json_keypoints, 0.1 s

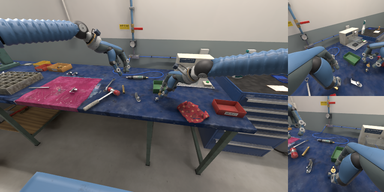R 726 -19 80, -4 47 -88, 100 9 0, 24, tips 26 40 198, 28 110 200, 11 70 120, -18 65 106. L 770 272 201, -13 -35 -93, -94 34 0, 36, tips 26 -44 198, 41 -105 200, 11 -106 199, -18 -65 106. Camera 108 16 491, 80 13 -59, 16 -99 0
{"right": {"points": [730.9, -74.4, 185.6, 704.1, -20.4, 79.6, 748.2, -16.6, 79.6], "thumb": [26.4, 39.9, 198.2], "index": [27.8, 110.1, 200.3], "middle": [10.8, 70.0, 120.0], "ring": [-18.4, 64.9, 106.4]}, "left": {"points": [785.9, 314.5, 311.8, 744.1, 281.9, 200.6, 796.8, 262.6, 200.5], "thumb": [26.4, -43.5, 197.9], "index": [41.5, -105.5, 199.8], "middle": [11.2, -105.7, 199.2], "ring": [-18.4, -64.6, 106.4]}}

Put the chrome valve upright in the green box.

{"right": {"points": [730.4, -66.7, 167.2, 703.8, -12.7, 61.1, 747.5, -8.9, 61.1], "thumb": [26.9, 40.3, 198.1], "index": [27.8, 109.2, 200.2], "middle": [10.3, 69.3, 119.1], "ring": [-18.4, 64.8, 106.0]}, "left": {"points": [786.1, 314.3, 311.8, 744.0, 281.7, 200.6, 797.1, 262.3, 200.6], "thumb": [26.7, -43.6, 197.9], "middle": [11.3, -105.8, 199.1], "ring": [-18.4, -64.6, 106.5]}}
